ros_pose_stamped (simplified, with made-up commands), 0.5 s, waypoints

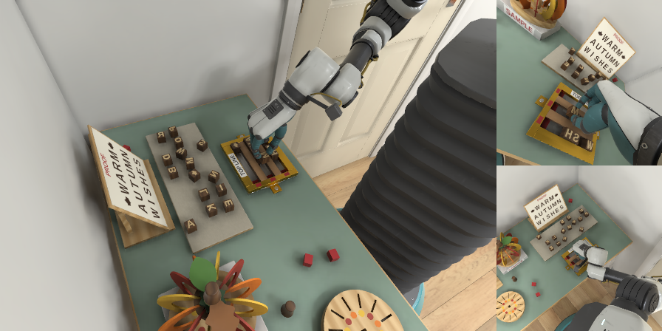R 301 -357 60, 0 0 -100, 94 -34 0, 6, tips 15 32 124, 16 62 125, 7 45 63, -10 43 56, -22 42 51. Base. Camera 707 -90 597, -50 -38 -78, -68 73 8
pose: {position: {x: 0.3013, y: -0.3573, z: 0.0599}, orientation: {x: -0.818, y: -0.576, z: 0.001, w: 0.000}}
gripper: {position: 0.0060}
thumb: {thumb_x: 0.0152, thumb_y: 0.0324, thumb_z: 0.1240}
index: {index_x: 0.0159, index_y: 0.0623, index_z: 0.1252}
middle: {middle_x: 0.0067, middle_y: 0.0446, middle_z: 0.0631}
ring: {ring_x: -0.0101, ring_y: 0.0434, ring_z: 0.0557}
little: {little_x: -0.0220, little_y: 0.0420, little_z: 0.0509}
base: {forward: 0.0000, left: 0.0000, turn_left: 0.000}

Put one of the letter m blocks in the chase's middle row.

pose: {position: {x: 0.3029, y: -0.3578, z: 0.0584}, orientation: {x: -0.818, y: -0.575, z: 0.000, w: 0.001}}
gripper: {position: 0.0000}
thumb: {thumb_x: 0.0161, thumb_y: 0.0433, thumb_z: 0.1209}
index: {index_x: 0.0173, index_y: 0.0523, index_z: 0.1220}
middle: {middle_x: 0.0067, middle_y: 0.0438, middle_z: 0.0637}
ring: {ring_x: -0.0102, ring_y: 0.0437, ring_z: 0.0554}
little: {little_x: -0.0216, little_y: 0.0420, little_z: 0.0510}
base: {forward: 0.0001, left: 0.0001, turn_left: 0.000}
